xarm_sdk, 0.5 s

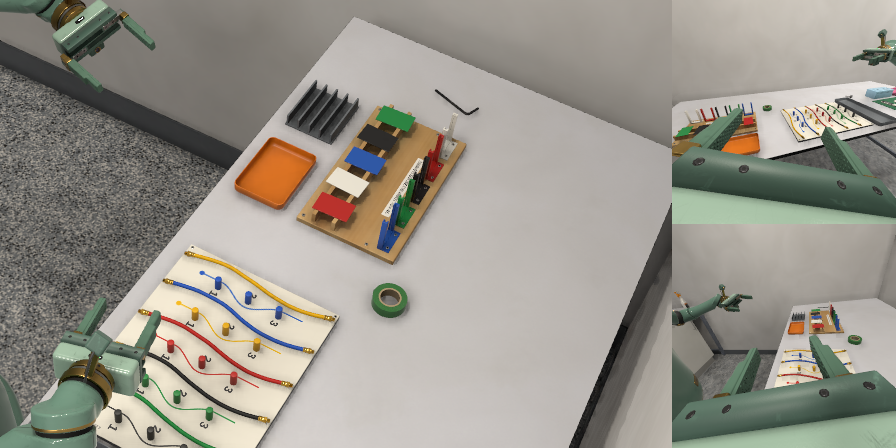R 338 -364 287, 61 77 -16, 79 -61 7, 69. L 491 181 236, 40 -91 -8, -89 -37 -25, 110. Camera 122 -1245 1583, 33 55 -76, 91 -39 11
right.set_servo_cartesian([338.0, -364.3, 287.0, 157.2, -79.8, 74.7])
right.set_gripper_position(531)
left.set_servo_cartesian([491.2, 180.9, 235.8, -107.6, -74.6, -139.3])
left.set_gripper_position(850)

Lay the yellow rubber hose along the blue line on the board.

right.set_servo_cartesian([445.8, -338.0, 204.4, 175.8, -56.0, 38.4])
right.set_gripper_position(169)
left.set_servo_cartesian([491.4, 181.0, 235.9, -107.6, -74.6, -139.4])
